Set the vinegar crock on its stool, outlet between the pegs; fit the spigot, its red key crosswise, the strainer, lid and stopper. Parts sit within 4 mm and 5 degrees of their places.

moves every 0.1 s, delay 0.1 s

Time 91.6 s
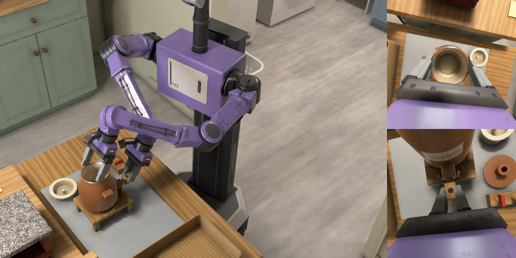C541 R446845570461586467435500576023e431760653 L420815549462587469436500577083e517798576

hold
hold
hold
hold
R490503492
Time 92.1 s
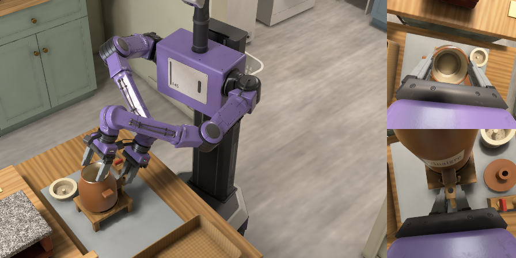C541 R444846568460585465435500576023e431761652 L420815549462587469436499577083e517798576

R493503493500500501500
R495502495
R497502496500500500500
hold
R497502496500500500516
R498502497
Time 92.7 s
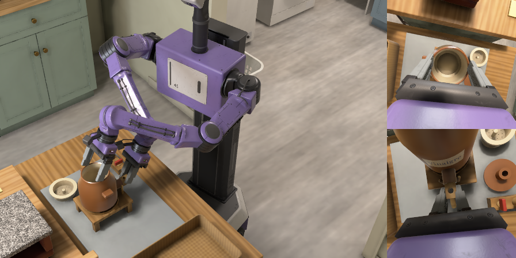C541 R444846568460585466435500576023e431761652 L420815549462587469436500577083e517797576

hold
hold
hold
hold
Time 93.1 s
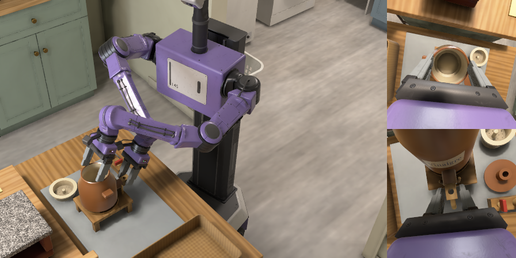C541 R444846568460585466435500576039e431761652 L420815549463588470436500577083e517797576

hold
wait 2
R501498500 L500513499
R503493502 L500507499
R508483506 L500496499
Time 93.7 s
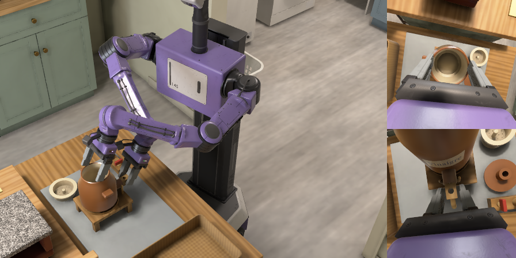C541 R444845568460585466435500576039e431761652 L420815549463588470436500577083e517797576

R511475511501500500485 L500484499
R508475525e497473519 L500472497500504500500
R502480541501500499500e488470528 L500463495498509503500
R492497557 L500470494496516506500
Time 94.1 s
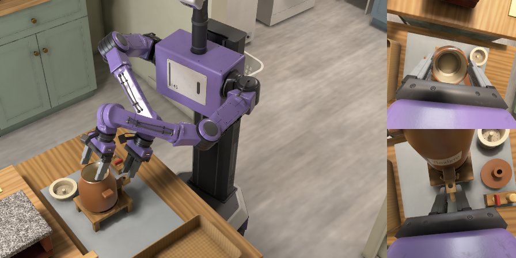C541 R446839572460585466435500576024e431756655 L420811548464589471437500578083e516794577

R485513565 L499484491494520509500
R480526567501501499500 L498497488494522510500
R479531565502501499500 L497504487494523511500
R481529559 L498505487495524512500
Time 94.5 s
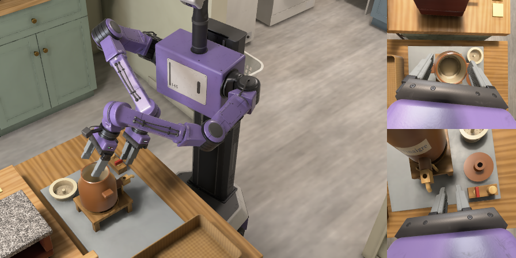C541 R442842590461585466435501576024e424749665 L419805545452584475453500588083e520794575

R484525551502500499500 L499504489496524512500e521520491
R488518539 L499504490497524512500e520514491
R492513527501500499500 L499504490497523512500e520508491
R496508515 L499505490498523512500e517507493
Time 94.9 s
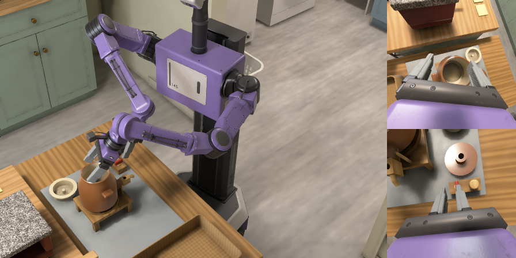C541 R437849605462586467435500576024e417748672 L419806542437576485477500597083e525800572

L499505491499522512460e514504494
L500504492500520511460e511501495
L500503493500516509460e508498496
L500502495500512507460
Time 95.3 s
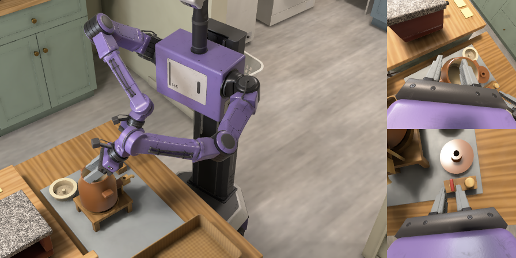C541 R436850608462587468435500576024e416748674 L419808539427568500499499600038e530801570

L500501497500508505476
hold
hold
hold
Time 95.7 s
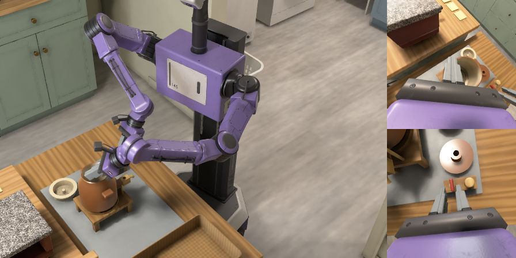C541 R436850608462587468435500576024e416748674 L418808538424565506508500600000e531801570

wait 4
R501499502
hold
hold
R500500501
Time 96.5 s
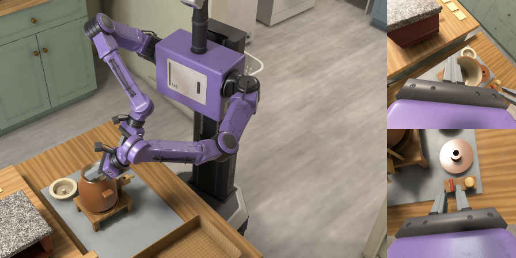C541 R437850608462587468435500576024e416748674 L419808538424564506508500600000e531801570

hold
hold
R499503499
R498506499
R495512497500501500500
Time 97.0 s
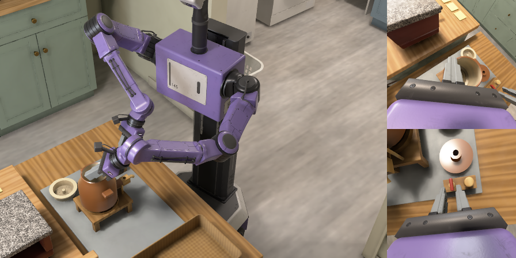C541 R436850608462587468435500576024e415748674 L419808538424564506508500600000e531801570

R493517495
R491521493
R490521492
R492518494
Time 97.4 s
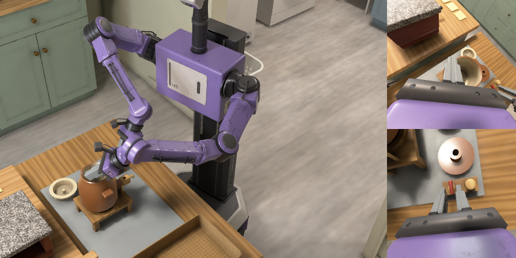C541 R434855606462587468436500577024e415751672 L419808538424564506508500600000e531801570

R494513495
R497508497
hold
hold
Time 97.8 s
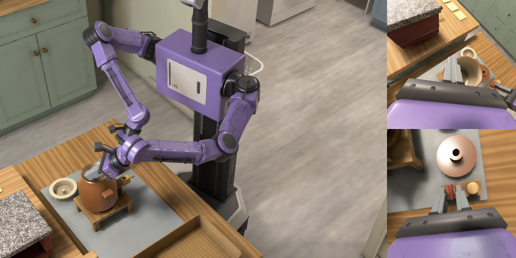C541 R433859605462587468436500577024e414754669 L419808538424564506508500600000e531801570

hold
R500500500500500500476
hold
hold
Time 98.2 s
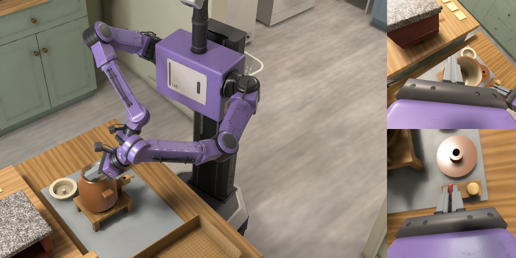C541 R433859605462587468436500577009e414754669 L419808538424564506508500600000e531801570

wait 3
R500496500
R500490500
R500479500
R500469500500499500500e502482517
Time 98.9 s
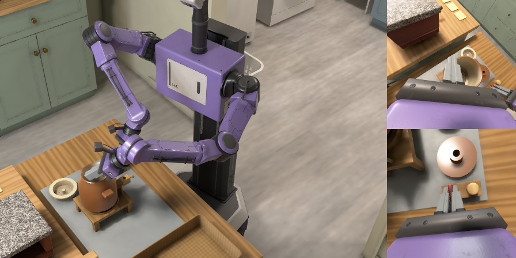C541 R433858605462587468436500577009e414754669 L419808538424564506508500600000e531801570

R501460496500494500500
R502456490500489500500
R504462484500482500500
R505472480500478500500
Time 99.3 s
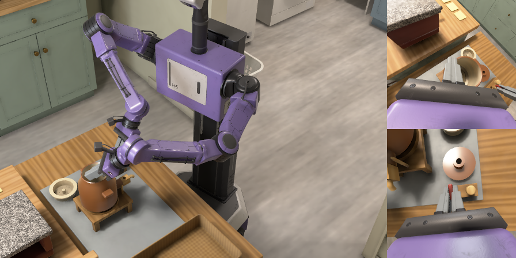C541 R433847603464587466431500573009e414748675 L419808538424564506508500600000e531801570

R506480477500474500500
R506485476500473500500
R506486476500472500500
R507486476499473500500
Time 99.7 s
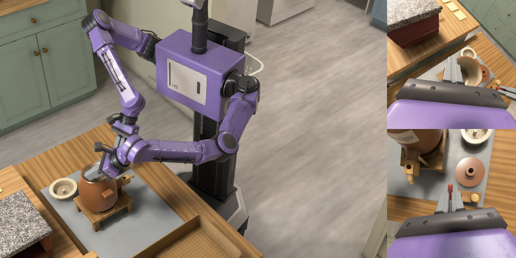C541 R435841597473587458415500553009e412747680 L419808538424564506508500600000e531801570

R507487477499473500500
R507487477499473500500
R507487477500472500500
R507486477499472500500
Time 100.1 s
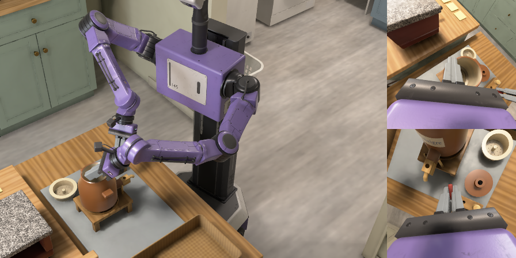C541 R437837590486587452404500527009e409749681 L419808538424564506508500600000e531801570

R507487477500472500500
R507487478499472500500
R507487478499472500500
R507486478499472500500
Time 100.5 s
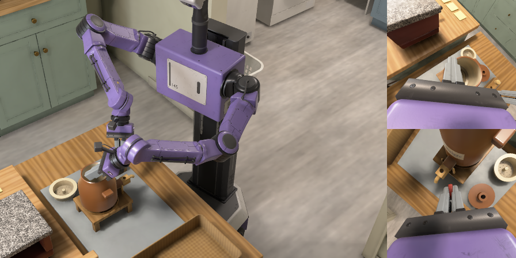C541 R439833583500587450400500499009e406753681 L419808538424564506508500600000e531801570

R507487478500472500500
R507487478500472500500
R507487479500472499500 L500503501
R507487479499472499500 L501507502500501500500
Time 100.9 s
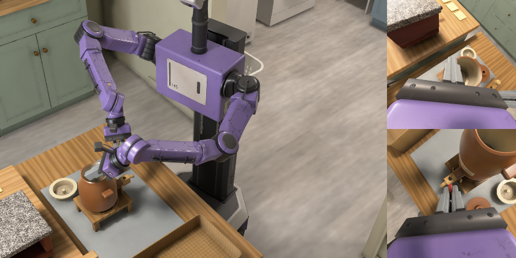C541 R441829577514587452404500471009e404759679 L419808538424564506508500600000e531801570

R507487480499473499500 L501513502
R507489481499474500500 L501516502
R506498484499478500500 L501517501
R505509488500483500500 L501515501
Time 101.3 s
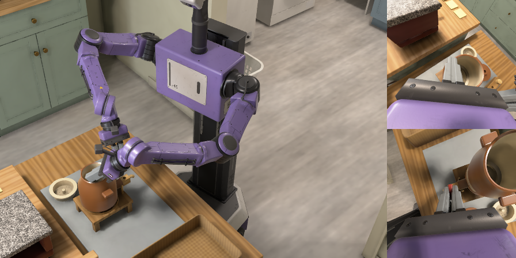C541 R443825571527586458416500446009e403765674 L419812539424564507509500600000e532803569

R502516492500489500500 L501513501
R501517496 L500510501
R500512498 L499511500
hold
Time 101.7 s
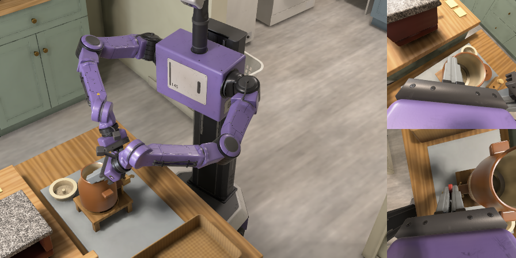C541 R444829568532586461423500436009e404770670 L419814539423564507509500600000e533805569

hold
hold
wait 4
R498502497
hold
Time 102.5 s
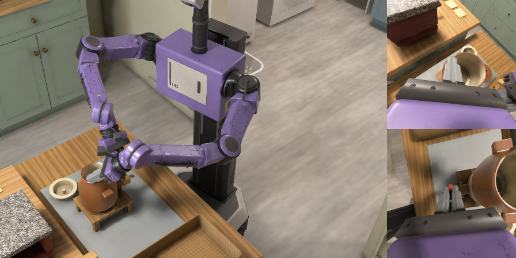C541 R444830568532586461423500436009e404771669 L419814539423563507509500600000e533805569

R497502497
R498502497
hold
hold
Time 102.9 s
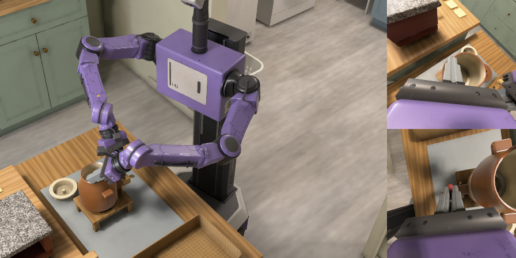C541 R444830568532586461423500436009e404771669 L419814539423563507509500600000e533805569

hold
R499502497
R499503496500501499500
R499505496
R499507497
R499508498500501500500
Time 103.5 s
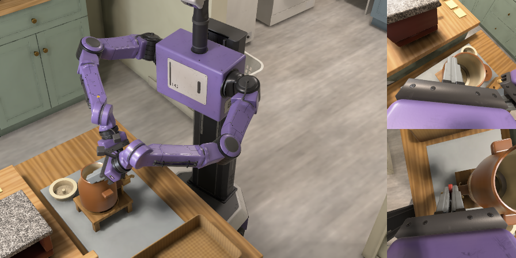C541 R444831568532586461423500437009e404771669 L419814539423563507509500600000e533805569

R498509498
R498509498
R499509498
R499509498
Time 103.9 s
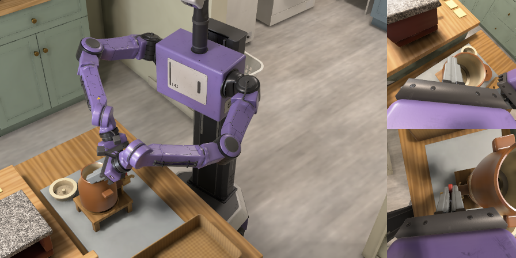C541 R444833567532586461422500437009e404772668 L419814539423563507509500600000e533805569

R499510498
R499513498
R499514498
R499513498
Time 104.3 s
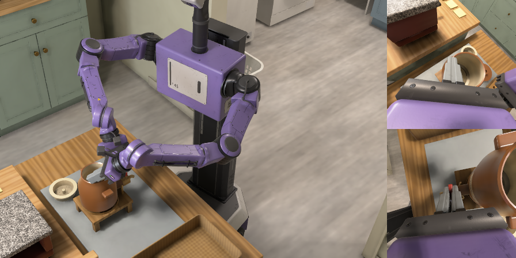C541 R444835568532586460422500437009e404773668 L419814540423563507509501600000e533805569

R499514498
R499515498
R499515498
R499515497
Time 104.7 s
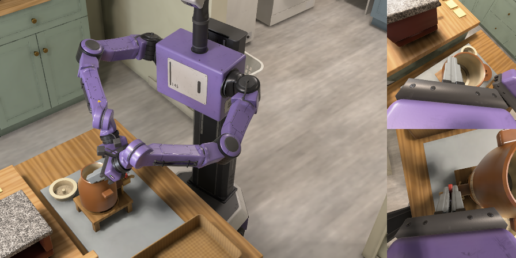C541 R444837568532586460422500437009e404774668 L419814540423563507509501600000e533805569

R499514497
R499512497
hold
hold
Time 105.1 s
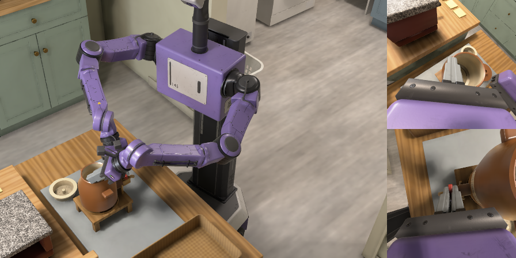C541 R444839568532586460422500437009e404775668 L419814540423563507509501600000e533805569

hold
R499507498
R498505498500500500500
hold
R498505498500500500517
hold
R499502497
L499511499
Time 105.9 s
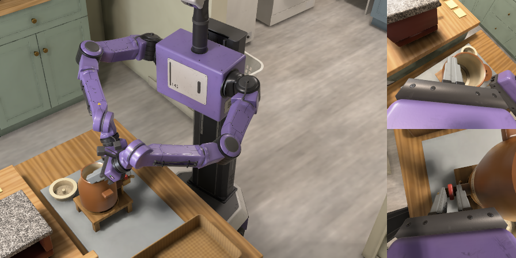C541 R444840567532586460422500437026e403775668 L419814539423563507509501600000e533805569

hold
hold
hold
R497498500 L498508498
R495493503 L498503498
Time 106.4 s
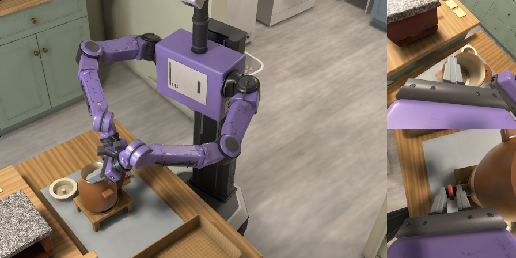C541 R444839567532586460422500437026e404775668 L419814539423563507509500600000e534805569

R491484509501501500500 L499493498
R487477516501503500500e492482520 L500482499500500498540
R481478526500509500500e487478532 L507467502500500499500
R478485537500515500500e484478541 L519457505
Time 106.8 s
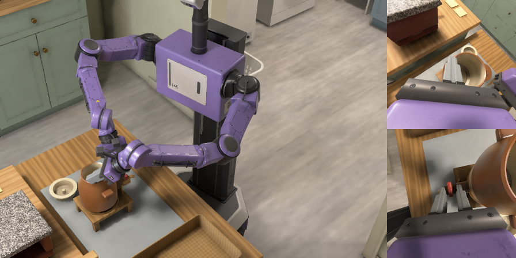C541 R442836569532586460422500438026e402773671 L419813539424564507509500600009e533804569

R474497540499521499500e483482544 L537463509
R470508536499525499500 L552474511e552495486
R464517524499527499500 L561487512
R458522512500527499500 L563494511
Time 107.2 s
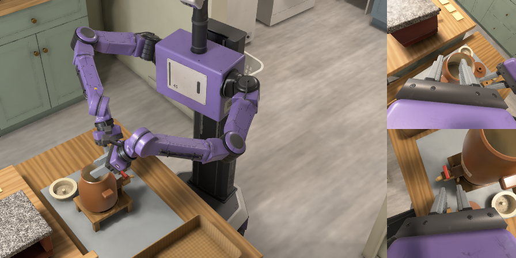C541 R434833580524586454412500453026e397767683 L427801541424564507509500600040e539800567

R452523502500528500500 L556497511e560499495
R448524496499528500500 L547498510e550496498
R446525494499528500500 L534499508e537496500
R445525493499528500500 L524500506
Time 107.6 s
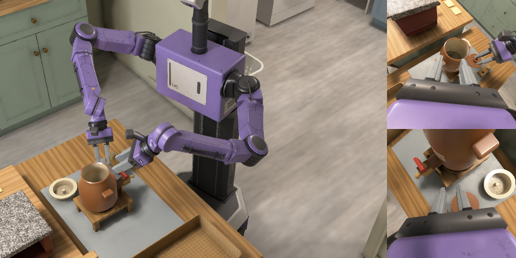C541 R421840582511585449402500479026e396766687 L444799544423564506508500600040e558800565

R446526493499528500500
R446525493499528501500
R447525493499527501500
R448524494499526501500 L501500501
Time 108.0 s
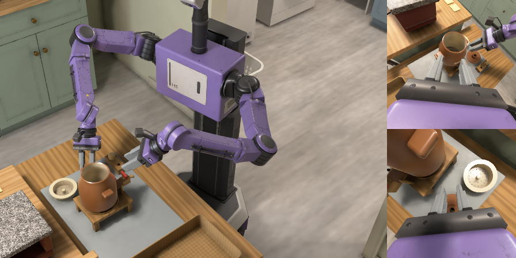C541 R405847580496585447400501508026e396768685 L450799545424564507509500600040e564800565

R454521494499523501500
R461518496499520501500
R472513497499515500500
R481509498500511500500
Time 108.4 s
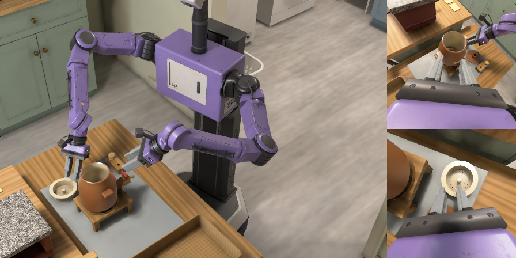C541 R391854578483584449405500532026e397770681 L450799545424564507509500600040e564800565

R489505499500506500500
L500500500
hold
hold
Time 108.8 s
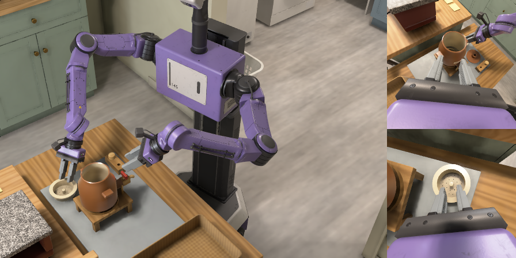C541 R386856577478584451409500541026e397772679 L450799545424564507509500600040e564800565

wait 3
R501499501
R502499502
hold
hold
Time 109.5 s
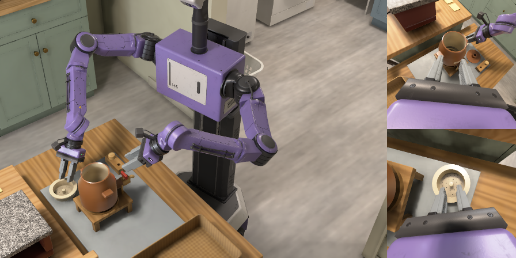C541 R386856577478584451409500541026e397772679 L450799545424564507509500600040e564800565

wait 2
R499502498
R498505496
R497512493
R495517489
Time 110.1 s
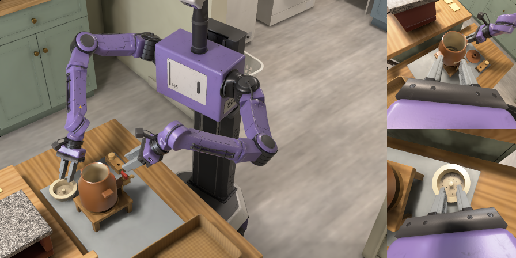C541 R386856577478584451409500541026e397772679 L450799545424564507509500600040e564800565

R494522487
R494522487
R495519489
R496514492
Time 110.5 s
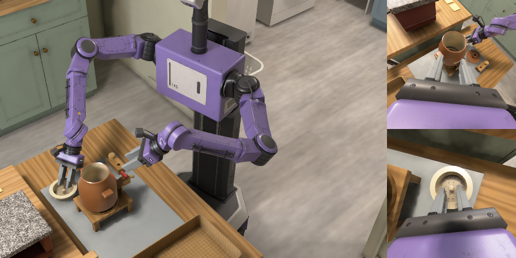C541 R385862574478584451409500541026e398776675 L450799545424564507509500600040e564800565

R498508495
hold
hold
hold
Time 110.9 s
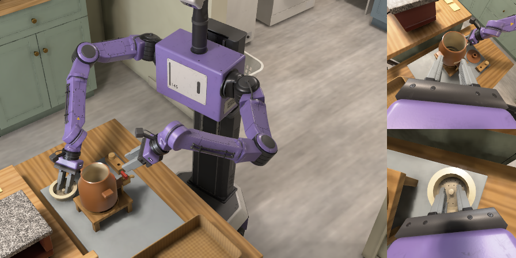C541 R384865572478584451409500541026e399779673 L450799545424564507509500600040e564800565

R500500500499500501474
hold
hold
R500501500500500500500
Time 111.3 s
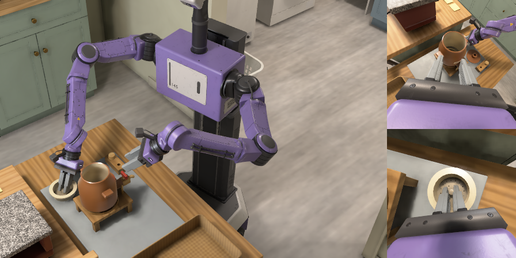C541 R384865572477584450409500541013e399779673 L450799545424564507509500600040e564800565

hold
hold
hold
hold
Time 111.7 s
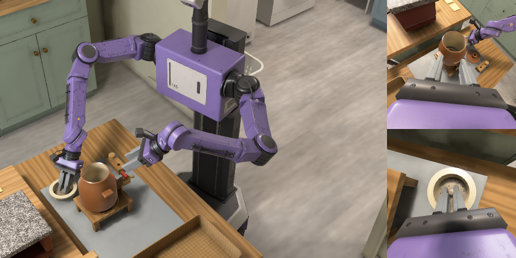C541 R384866572477584450409500541013e399779673 L450799545424564507509500600040e564800565

R500496500
R500491500
R500479500
R500466499
R502451499500498500500
R505439498500496500500
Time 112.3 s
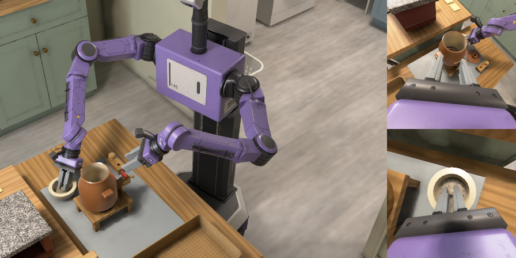C541 R384861572477584450409500541013e399777674 L450800545424564507509500600040e564800565

R507430497500494500500
R509424496500493500500
R510422495500492500500
R510421494500492500500
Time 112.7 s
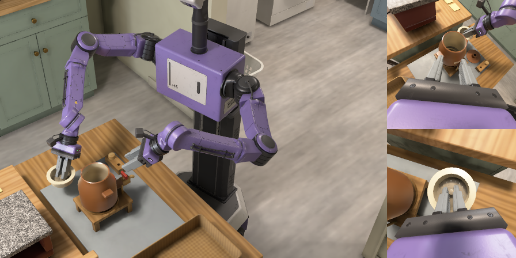C541 R385843571480584449407500537013e399769678 L450799545424564507509500600040e564800565

R513421493500492500500
R518423490500491500500
R529431484500490500500
R540441477500490500500
